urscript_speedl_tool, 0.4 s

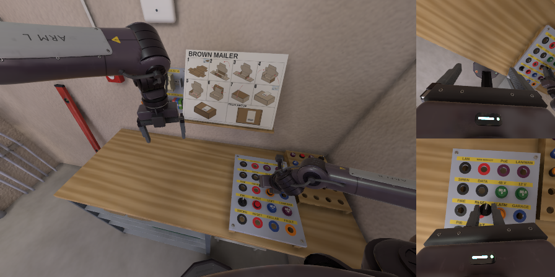R 265 591 329, 1 87 50, 100 0 -3, 26. L -148 332 356, 0 100 0, 98 0 18, 110. Base. Camera 733, 0 69 72, 100 0 0

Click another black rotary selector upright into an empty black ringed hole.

speedl(in_tool([-0.003, -0.176, 0.033, 0.16, -0.01, -0.29]), a=5) # right
rq_move(254) # right
speedl(in_tool([0.000, 0.000, 0.000, 0.00, 0.00, 0.00]), a=5) # left
rq_move(0) # left
set_base([0.000, 0.000, 0.000])
